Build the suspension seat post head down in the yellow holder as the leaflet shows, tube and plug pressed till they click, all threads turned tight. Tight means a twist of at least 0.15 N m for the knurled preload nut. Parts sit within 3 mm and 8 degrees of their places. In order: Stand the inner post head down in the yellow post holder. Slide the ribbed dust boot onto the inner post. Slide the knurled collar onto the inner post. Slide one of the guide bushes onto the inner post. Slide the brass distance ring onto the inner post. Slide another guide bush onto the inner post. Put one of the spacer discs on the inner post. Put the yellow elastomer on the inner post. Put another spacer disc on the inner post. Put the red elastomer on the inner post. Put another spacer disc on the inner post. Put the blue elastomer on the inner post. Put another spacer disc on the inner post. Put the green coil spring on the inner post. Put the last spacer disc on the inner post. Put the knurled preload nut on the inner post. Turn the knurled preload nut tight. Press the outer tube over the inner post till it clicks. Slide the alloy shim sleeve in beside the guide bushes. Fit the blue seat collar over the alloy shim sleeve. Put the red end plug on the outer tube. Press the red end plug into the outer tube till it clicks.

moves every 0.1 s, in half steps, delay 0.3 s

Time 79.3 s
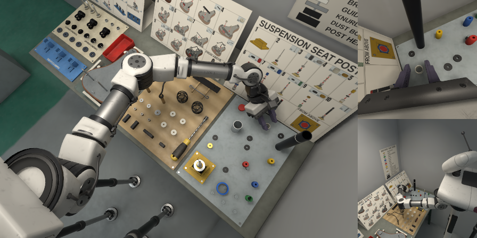C571 R568687302543571444421500439037e455627331

R500514498
R500528498
R499538496
R500534498
R500520500
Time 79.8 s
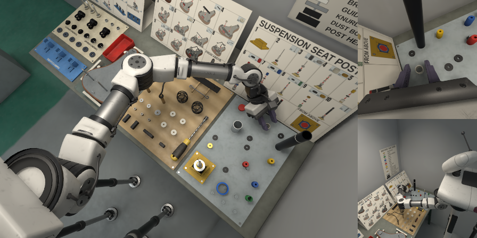C571 R568690301544571444422500438037e455629331

hold
hold
R500500500500500500463
hold
hold
hold
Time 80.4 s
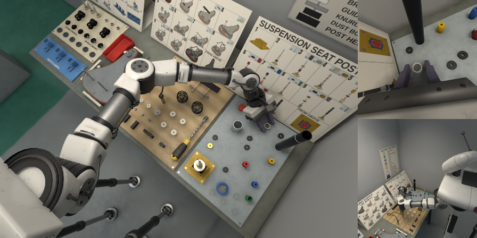C571 R568694301544571444421500438037e455632330

hold
hold
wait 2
R500486500
R498470498e497474509
R486446490500504500500
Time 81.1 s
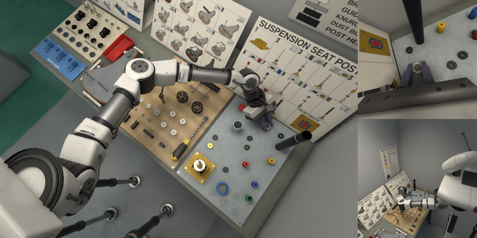C571 R568694301544571444421500438022e455632330

R470430479500508500500
R452418470500512500500
R437414465500516500500
R428414462500518500500e451448521
R426414463498520502500
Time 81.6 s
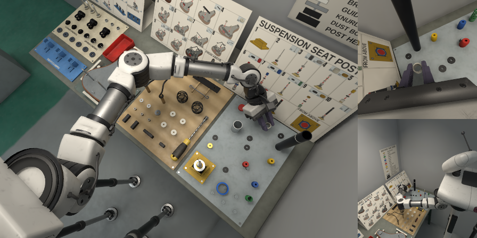C571 R563680298542571443419501442022e450623334

R429412466498520502500
R430412470498520500500
R428410472498520500500e457460508
R426410471500522500500e459458507
R423414467500524500500
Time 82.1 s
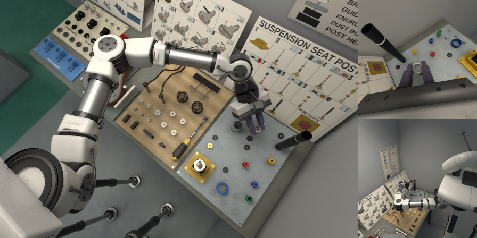C571 R545658289532571437411500455022e437611338

R420420464498524502500
R417426458498524502500e460470501
R414432453498522500500e457472500
R409442447498522500500e455478498
R408452443498524500500e457486498
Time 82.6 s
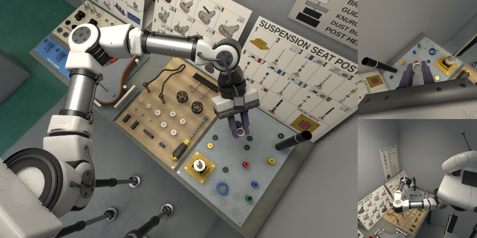C571 R525637280519571432404500473022e426602339

R414462442500522500500e465488496
R425470444500520500500e473490497
R445484457498514502500
R466494470498510502500
R483500485
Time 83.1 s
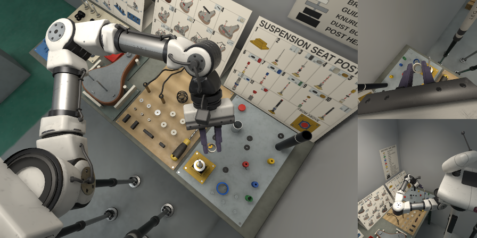C571 R504626267507571430400501491022e416597338

hold
hold
hold
R502512498
R501526496
R501546496
